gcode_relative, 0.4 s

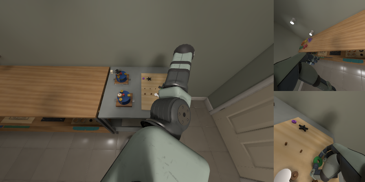R 201 -611 33, 24 9 -97, 34 -94 0, 13, tips 14 21 90, 14 55 91, 5 37 56, -8 35 50. L 511 276 423, 0 0 -100, -100 0 0, 81, tips 13 10 103, 18 -89 104, 3 -89 105, -11 -90 102. Base. Head -54 55. Camera 95 -60 734, 33 -46 -82, -81 -59 0

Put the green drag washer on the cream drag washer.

T1 G91 G1 X44.7 Y55.5 Z33.6 A0.2 B-0.1 C4.3 S10.1
T2 G91 G1 X0.3 Y0.0 Z-0.1
